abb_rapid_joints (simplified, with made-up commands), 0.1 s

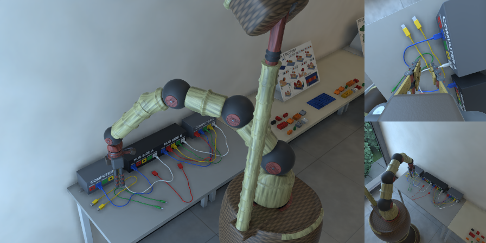R joints -33 46 30 64 -1 39 -44, 612 373 86, 1 -1 -100, 98 -21 1, 27. Torso joints 344. Base. Camera -592 879 1423, 65 -46 -61, -57 -82 3
MoveAbsJ [-32.9,46.2,30.4,64.0,-1.0,39.0,-44.4], v10, fine, tool0;
g_MoveTo 26.9;
Set_torso [344.4];
Set_base [0.0,0.0,0.0];

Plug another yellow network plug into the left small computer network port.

MoveAbsJ [-35.7,47.9,29.4,62.2,-0.1,39.8,-52.3], v300, fine, tool0;
Set_base [-0.1,0.0,0.0];
